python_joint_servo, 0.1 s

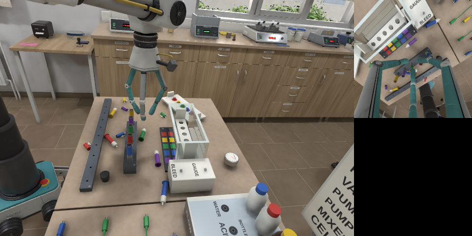R joints 77 86 -89 96 -93 78 16, 416 -494 179, -1 -1 -100, -100 10 1, 30, tips 0 -21 199, 19 11 200, -18 11 199. Torso joints 474. Base. Camera 151 -961 526, 54 63 -55, 80 -59 10
arm.servo_j([1.339, 1.492, -1.552, 1.675, -1.623, 1.367, 0.287])
arm.gripper.move(0.030)
arm.move_thumb(0.000, -0.021, 0.199)
arm.move_index(0.019, 0.011, 0.200)
arm.move_middle(-0.018, 0.011, 0.199)
torso.move(0.474)
base.move(0.000, 0.000, 0.000)

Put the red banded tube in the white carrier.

arm.servo_j([1.316, 1.544, -1.561, 1.751, -1.627, 1.330, 0.263])
arm.move_thumb(0.000, -0.021, 0.200)
